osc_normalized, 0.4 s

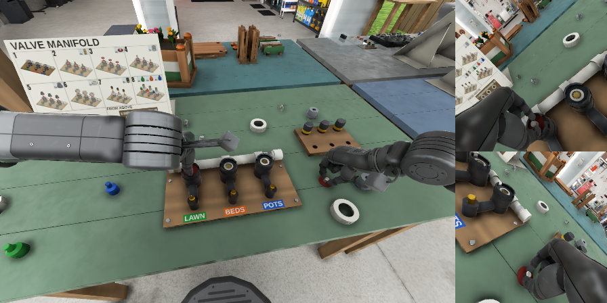R 384 -322 19, 0 0 -100, 92 39 0, 0, tips 15 36 124, 16 58 125, 7 44 71, -9 40 63, -21 39 57. L 416 54 78, 0 1 -100, -100 0 0, 5, tips 16 -32 124, 16 -60 125, 6 -45 62, -10 -43 56, -22 -42 51. Base. Head -6 41. Camera 139 -10 441, 66 -7 -75, -10 -100 1

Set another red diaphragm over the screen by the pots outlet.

[0.084, 0.169, 0.203, 0.003, 0.002, 0.055, 1.00, 0.000, 0.000, 0.000, 0.000, 0.000, 0.000, 0.000, 0.002, -0.028, 0.001, 0.002, -0.027, 0.001, 0.003, -0.017, 0.132, 0.230, 0.074, 0.003, 0.000, -0.024, 0.86, 0.000, 0.000, 0.000, 0.000, -0.007, -0.001, 0.000, 0.010, 0.033, 0.001, 0.018, 0.028, -0.003, 0.001, 0.019, 0.000, 0.000, 0.000, 0.000, 0.000]
